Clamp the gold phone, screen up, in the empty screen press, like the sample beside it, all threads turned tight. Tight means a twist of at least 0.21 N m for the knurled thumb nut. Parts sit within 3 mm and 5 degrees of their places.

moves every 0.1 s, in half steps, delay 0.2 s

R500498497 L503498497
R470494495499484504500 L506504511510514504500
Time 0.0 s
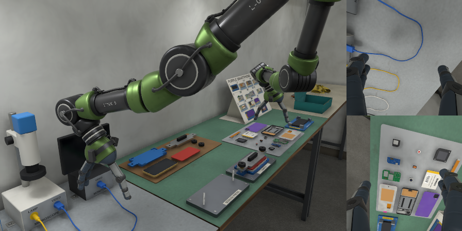C517 R621610577500600500408500538126t500425646i512574647m488574647e613547498 L453610419500600500592500461126t500575645i512426647m488426647e512523395

R421488490498460511500 L514514533527534508500
R375480479496436520500 L525520551544556514500
R346472467495420524500 L535518560551572518500
R333466451495408524500 L551510560553584522500
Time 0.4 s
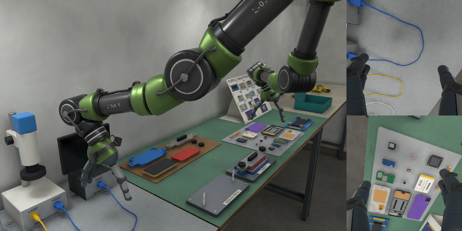C517 R613609577497600499403497526126t500425646i512574647m488574647e612547497 L454611423498600509587506451126t500575645i512426647m488426647e514526394

R327462434493400523500 L566500558551594523500
R328456417494392522500 L586488548550604525500
R333452400493388520500 L599478536546610527500
R343448385494382519500 L613470516539616531500
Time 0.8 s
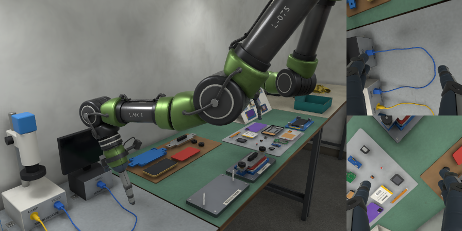C517 R584604568486599490405484472126t500425646i512574647m488574647e609549490 L463613434499592540551535422126t500575645i512426647m488426647e529537390

R354446373498378517500 L620462499534620534500
R370444363501376514500 L626456480525624538500
R386442356504374514500 L628450463517626541500
R402440354506376511500 L622444445509624545500
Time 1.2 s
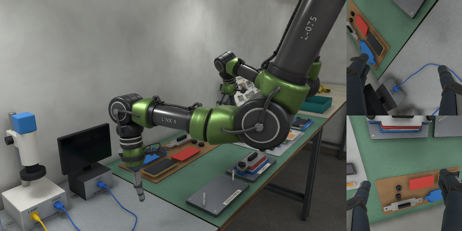C517 R557595549489597478447475419126t500425646i512574647m488574647e608550481 L482608438517582555485557420126t500575645i512426647m488426647e549547382

R416438353509376511500 L613438431502620547500
R430438357512380510500 L599432422494616550500
R443438361515384513500 L585428415487610552500
R457440370518392513500 L570420413481602552500
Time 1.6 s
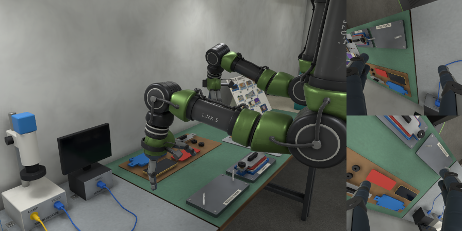C517 R540585524501598478518478404126t500425646i512574647m488574647e612551474 L503598428531586540423547458126t500575645i512426647m488426647e571551370

R466442378518398513500 L558414412478594553500
R474444387518408513500 L542410418475586550500
R480446395518416513500 L531408424475576547500
R487458423514436512500 L520426443479556537500
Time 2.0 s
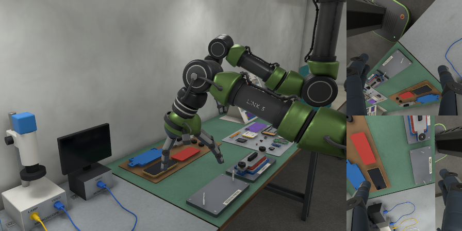C517 R533575502505600491573491433126t500425646i512574647m488574647e618551470 L515585413518597514402517509126t500575645i512426647m488426647e590549358

R494476455 L510456467
R499490483502486504500
hold
hold
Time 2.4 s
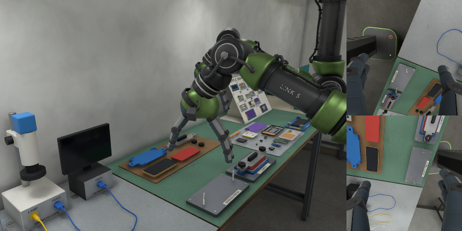C517 R531568490500600500592500461126t500425646i512574647m488574647e623551470 L518573403500600500407500538126t500575645i512426647m488426647e600545350

L502500501500500500500
B500499498
B500492489
B500481473
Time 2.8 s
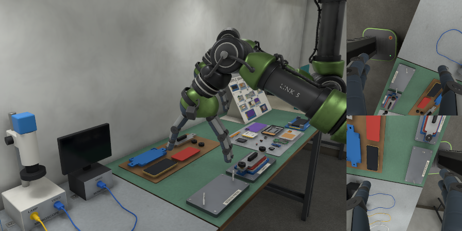C517 R530568490500600500592500461126t500425646i512574647m488574647e623550470 L517573403500600500408500538126t500575645i512426647m488426647e601545350

B499469456
B498460444
B497455437
B497455437
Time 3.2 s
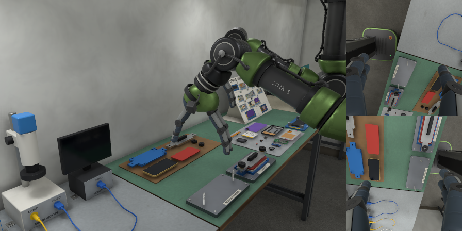C517 R542568505500600500588500453126t500425646i512574647m488574647e630550475 L520574420500600500412500547126t500575645i512426647m488426647e599545357

B498459443
B499468454
B499480469
B499492487
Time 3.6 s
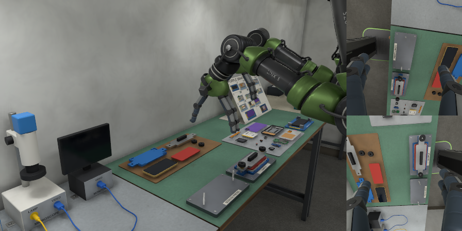C517 R570569536499600499578500437126t500425646i512574647m488574647e651550488 L534573456500600499422500562126t500575645i512426647m488426647e598544378

hold
hold
hold
hold
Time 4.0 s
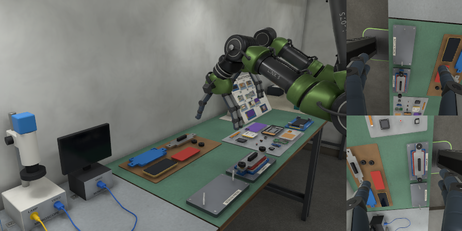C517 R575568539500600500576500435126t500425646i512574647m488574647e657551491 L536573460500600500424500565126t500575645i512426647m488426647e599544384

hold
hold
hold
hold
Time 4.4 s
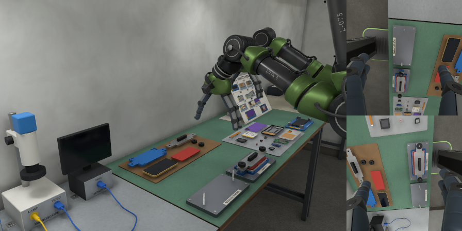C517 R575568539500600500576500434126t500425646i512574647m488574647e657551491 L536573461500600500424500565126t500575645i512426647m488426647e598545384

hold
hold
hold
hold
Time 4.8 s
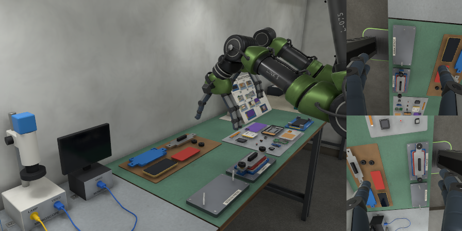C517 R575568539500600500576500434126t500425646i512574647m488574647e657550491 L536573461500600500424500565126t500575645i512426647m488426647e598545384

R502502501 L502502501
R503510499e500510500 L503510499e500510500
R501522498e500524500 L501522498e500524500
R501536498e500538500 L501536498e500540500
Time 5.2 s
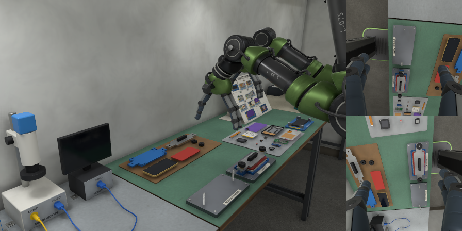C517 R575569539500600500576500434126t500425646i512574647m488574647e657550491 L536574461500600500424500565126t500575645i512426647m488426647e598545384

R501548498e500548500 L501548498e500546500
R503560499e503552497 L503560499e502550496
R503564499e505552498 L503564499e502552496
R503560499e503552499 L503560499e501552498
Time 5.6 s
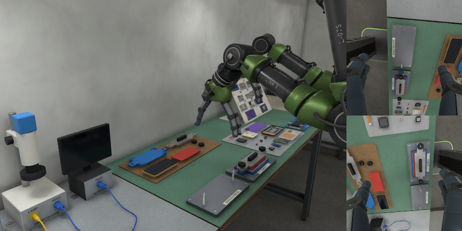C517 R575575539500600500576500434126t500425646i512574647m488574647e657556491 L536580461500600500424500565126t500575645i512426647m488426647e599550384

R503554499e500552500 L500554500e500552500
R501552498e500552500 L500552500e500552500
R500548500e500552500 L500548500e499552502
R500550500e500552500 L503548499e500552500
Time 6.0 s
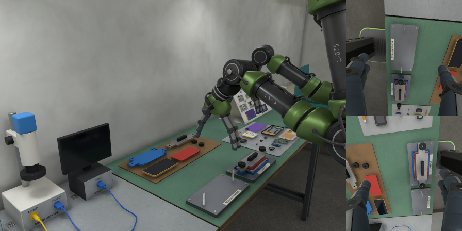C517 R576585539500600500576500434126t500425646i512574647m488574647e658565490 L536590461500600500424500565126t500575645i512426647m488426647e599559383

R502550501e500552500 L503550499e500552500
R503548499e500552500 L503550499e500552500
R503548499e500552500 L501550498e500552500
R501548498e499552502 L501548498e499552502
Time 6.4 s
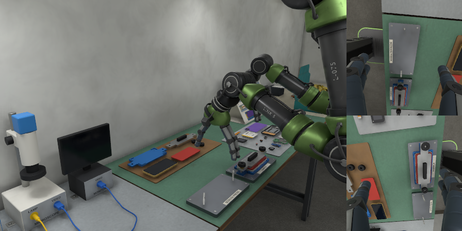C517 R576595539500600500576500434126t500425646i512574647m488574647e658574490 L536600461500600500424500565126t500575645i512426647m488426647e599568383

R501552498e500552500 L501550498e500552500
R501552498e500552500 L500550500e500552500
R501552498e500552500 L500552500e500552500
R503550499e500552500 L502552501e500552500
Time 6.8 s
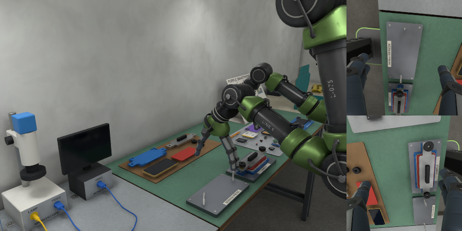C517 R576604539500600500576500434126t500425646i512574647m488574647e658583490 L536609461500600500424500565126t500575645i512426647m488426647e599577383

R502548501e497552501 L503548499e500552500
R502540501e495552502 L503540499e497554503
R500528500e494544504 L501528498e498544504
R501514498
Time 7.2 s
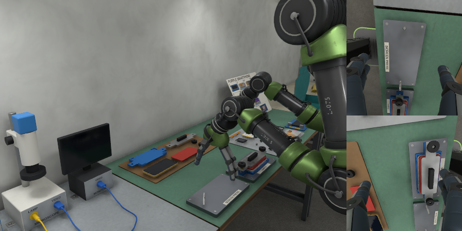C517 R576612539500600500576500434126t500425646i512574647m488574647e658592490 L536617461500600500424500565126t500575645i512426647m488426647e599586383

hold
hold
hold
L490502513t500492500i500509500m500509500
L475504529t500488500i500512500m500512500
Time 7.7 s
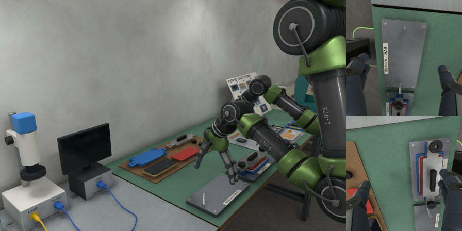C517 R576615539500600500576500434126t500425646i512574647m488574647e657597491 L536620461500600500424500565126t500575645i512426647m488426647e598591384

L452506553t500489500i500511500m500511500
L432508574500498500500t500489500i500511500m500511500
L419508590t500489500i500511500m500511500
L412508595t500489500i500511500m500511500
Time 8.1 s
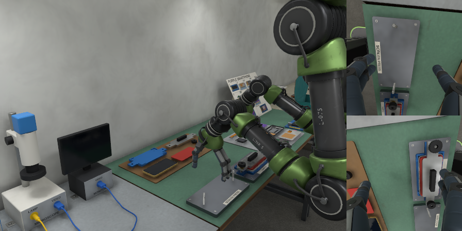C517 R576615539500600500576500434126t500425646i512574647m488574647e657597491 L531621467500600500424500565108t500563646i512438647m488438647e595593389

L411508597t500489500i500511500m500511500
L411508597502498501500t500498500i500501500m500501500
L411508599t500490500i500508500m500508500
L411508599t500496500i500504500m500504500
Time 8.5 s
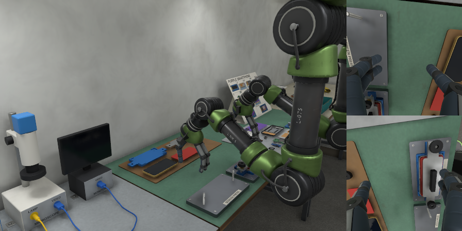C517 R575615539500600500576500434126t500425646i512574647m488574647e657597491 L516623483501600499424501564082t500551646i512451647m488451647e581597407

L411508599501498503500
L411506597t500492499i500507499m500507499
L411506597t500500499i500500499m500500499
L411508597502498501500i500499500m500499500
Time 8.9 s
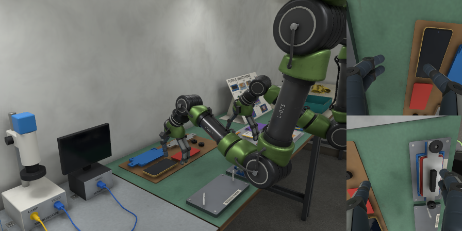C517 R576615539500600500576500434126t500425646i512574647m488574647e657597491 L500624500500600500423501564074t500546646i512455647m488455647e567596424

L411508597t500504500
L411508597502498501500
L413506594
L419506590501498503500
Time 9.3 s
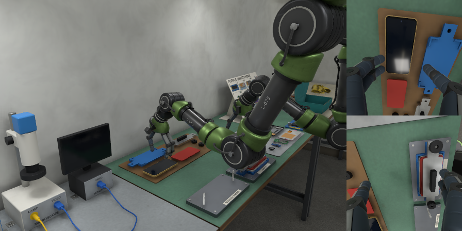C517 R576615539500600500576500434126t500425646i512574647m488574647e657597491 L486626516501600500422501563072t500545645i512455647m488455647e554589440

L433504572
L452504553
L472502530
hold
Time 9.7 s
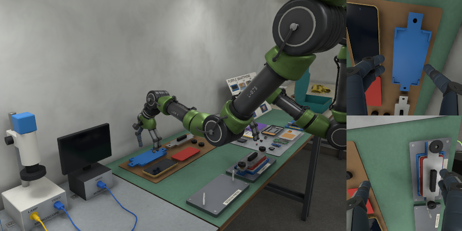C517 R575615539500600500576500434126t500425646i512574647m488574647e658597491 L471627533500600499422501562074t500546645i512455647m488455647e541578455

hold
hold
hold
hold
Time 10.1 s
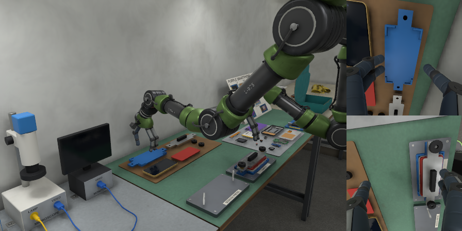C517 R576615539500600500576500434126t500425646i512574647m488574647e658597491 L468628535500600500422500562074t500546645i512455647m488455647e538574458

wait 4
L508512497
L511526494501502498500
L514538493
L511542494500504500500
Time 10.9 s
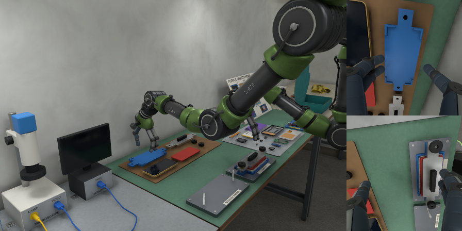C517 R576615539500600500576500434126t500425646i512574647m488574647e658597491 L469629535500600500422500562074t500546645i512455647m488455647e539574458

L507542494500502500500
L504536495
L502524496
hold
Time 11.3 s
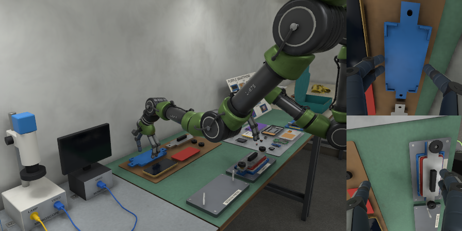C517 R576615539500600500576500434126t500425646i512574647m488574647e658597491 L470635534500600500423500563074t500546645i512455647m488455647e540576457

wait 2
Lt500496500i500504500m500504500
Lt500495500i500505500m500505500
Lt500495500
Lt500495500i500505500m500505500
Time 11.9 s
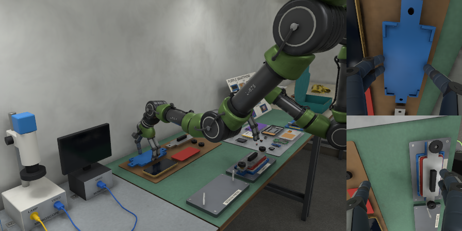C517 R576615539500600500576500434126t500425646i512574647m488574647e658597491 L470638534500600500423500563073t500546645i512455647m488455647e540576457

Lt500495500i500505500m500505500
Lt500499500i500505500m500505500
Li500505500m500505500
Li500505500m500501500
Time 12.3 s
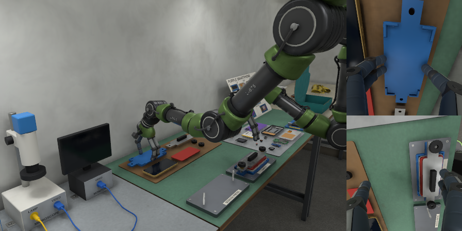C517 R576615539500600500576500434126t500425646i512574647m488574647e658597491 L470638534500600500423500563065t500542645i512459647m488460647e539576457

Li500501500
Lt500492499i500505499m500505499
Lt500486498i500510499m500510499
Lt500482497i500513498m500513498
hold
L503500499
L503496499
L503486499
L503470497
L509446489
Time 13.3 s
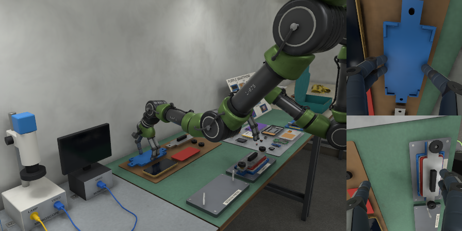C517 R576615539500600500576500434126t500425646i512574647m488574647e658597491 L471638534501600500423501563064t500542645i512460647m488460647e539576457

L523430477
L545436454
L571456430
L588476413
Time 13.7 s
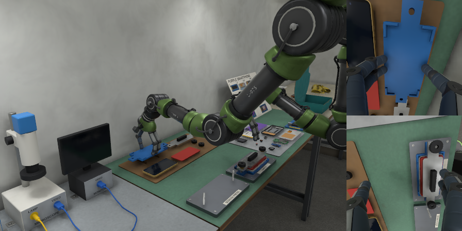C517 R576615539500600500576500434126t500425646i512574647m488574647e658597491 L473629532500600500423500563064t500542645i512460647m488460647e541578455

L596486406
L597492402
L597494402
L599494403
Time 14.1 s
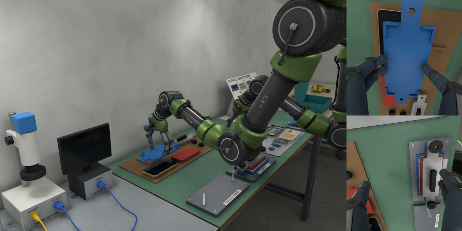C517 R576615539500600500576500434126t500425646i512574647m488574647e658597491 L485625520500600501423499563064t500542645i512460647m488460647e552588443

L599494403
L599496403
L598496400
L599496403
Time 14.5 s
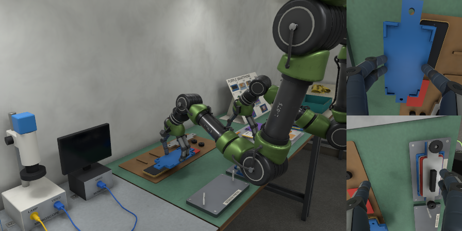C517 R576615539500600500576500434126t500425646i512574647m488574647e657597491 L504624501500600501423499563064t500542645i512460647m488460647e566595427

L599494403
L597494402
L597494402
L594496405499502497500
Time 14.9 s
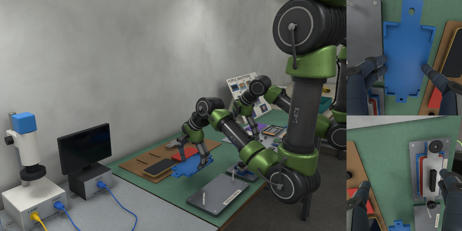C517 R576615539500600500576500434126t500425646i512574647m488574647e657597491 L521623485500600501423500563064t500542645i512460647m488460647e579597409

L589496412
L571504430
L549512451
L526512474
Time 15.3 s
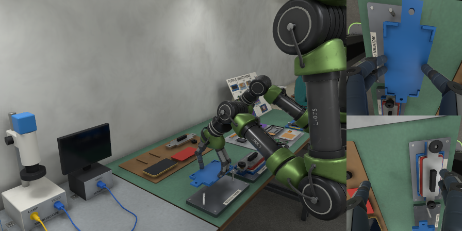C517 R576615539500600500576500434126t500425646i512574647m488574647e657597491 L537623469501600500423500564064t500542645i512460647m488460647e592594390

hold
hold
hold
hold
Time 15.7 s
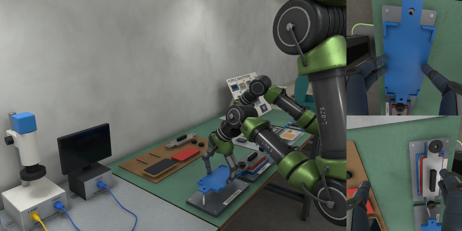C517 R576615539500600500576500434126t500425646i512574647m488574647e657597491 L541624464501600500423501564064t500542645i512460647m488460647e596591381

L503504499
L503508499499498502500
L503508499
L503508499
L503508499
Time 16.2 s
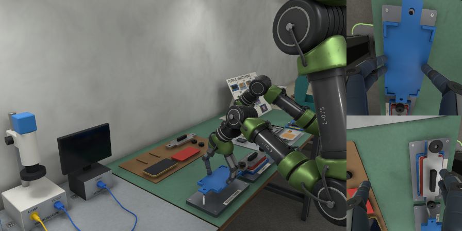C517 R576615539500600500576500434126t500425646i512574647m488574647e657597491 L541625464501600500423501564064t500542645i512460647m488460647e596591380

L503508499
L503506499
L501506498
L500506500
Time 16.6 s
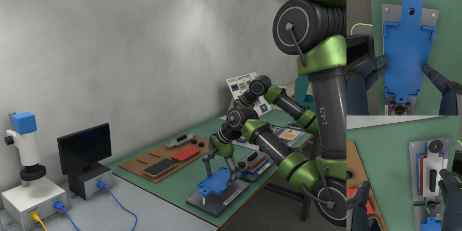C517 R576615539500600500576500434126t500425646i512574647m488574647e657597491 L541627464500600500423501563064t500542645i512460647m488460647e595591380

L500508500
hold
L503502499
hold
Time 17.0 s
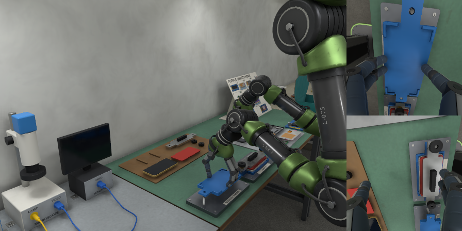C517 R576615539500600500576500434126t500425646i512574647m488574647e657597491 L541628464500600500423500563064t500542645i512460647m488460647e596590379

hold
hold
L503508499
L503520499
L503528499
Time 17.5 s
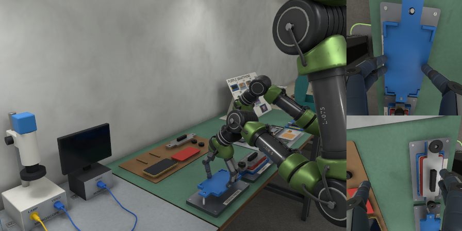C517 R575615539500600500576500434126t500425646i512574647m488574647e657597491 L541629464500600500423500563064t500542645i512460647m488460647e596590379

L503532499
L503532497
R503500499 L503532497
L503526497
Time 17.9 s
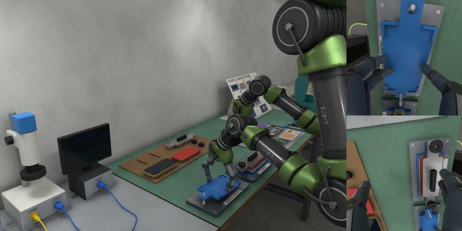C517 R575615539500600500576500434126t500425646i512574647m488574647e657597491 L541633464500600500423500563058t500540645i512459647m488472645e596590379

L503518497
L503510497
hold
hold
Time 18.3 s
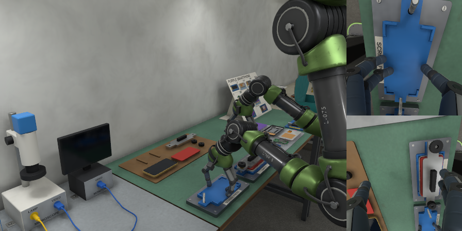C517 R576615539500600500576500434126t500425646i512574647m488574647e657597491 L541637464500600500423500563057t500540645i512459647m488473645e596590378

hold
R485502500t500508500i500492500m500492500 Lt500486499i500513499m500498501
R464506502t500512500i500488500m500488500 L503500497t500494500i500506500m500492502
R432512506t500511500i500489500m500489500 L503498497t500503501i500499500m500485502
R409518510t500510499i500490499m500490499 L502494496t500506500i500496500m500483501
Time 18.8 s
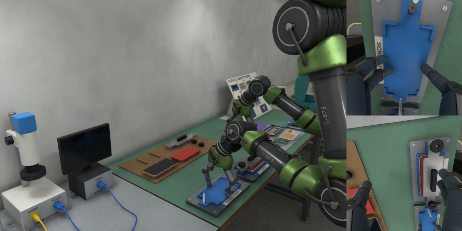C517 R574616539500600500576500434123t500429646i512569647m488569647e657597491 L541637464500600500423500563058t500540645i512459647m488472645e596590378

R390522510500498500500t500511500i500489500m500489500 L501480498t500506500i500495500m500483501
R381522511t500511500i500489500m500489500 L497464501i500496500m500489500
R376522511t500512500i500488500m500488500 L487440510t500501500m500497500
R374524510t500511500i500489500m500489500 L474426521
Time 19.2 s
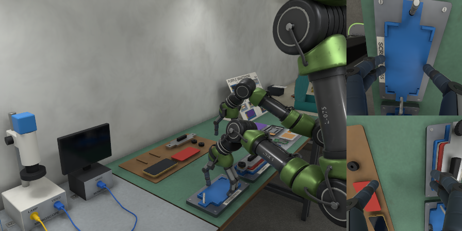C517 R558619541501600500576499435095t500443646i512555647m488555647e646597496 L541636464500600500423501563073t500546645i512456647m488455647e596590378

R376524511501498503500t500511500i500489500m500489500 L450434542m500502500
R376524511t500501500i500499500m500499500 L430456559
R380524512t500507499i500494499m500494499 L413480572
R387522511t500503500i500497500m500497500 L407494576
